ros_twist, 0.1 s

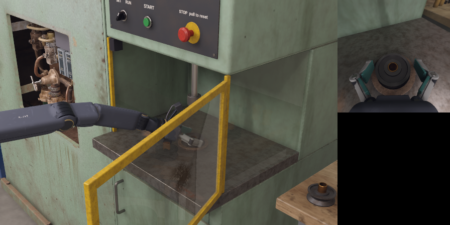R 770 458 26, 84 35 -42, 39 -92 0, 96. Camera 770 -983 757, -6 91 -40, 100 7 0

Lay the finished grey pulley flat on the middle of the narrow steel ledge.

twist: {linear: {x: -0.002, y: 0.002, z: -0.001}, angular: {x: 0.00, y: 0.00, z: 0.00}}
gripper: {position: 0.056}
